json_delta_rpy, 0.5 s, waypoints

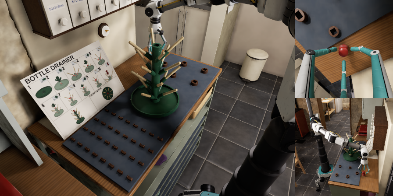R 559 -674 76, 1 -1 -100, 99 16 1, 54, tips 0 -33 199, 29 17 200, -29 17 199. Camera 333 480 723, 17 -73 -66, -97 -23 0

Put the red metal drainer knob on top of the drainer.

{"arm": {"position": {"x": -0.7, "y": -0.1, "z": -12.7}, "rotation": {"roll": 0.2, "pitch": 0.5, "yaw": 0.0}, "index": {"index_x": 0.1, "index_y": 0.0, "index_z": -0.1}, "middle": {"middle_x": 0.0, "middle_y": 0.0, "middle_z": -0.1}}}
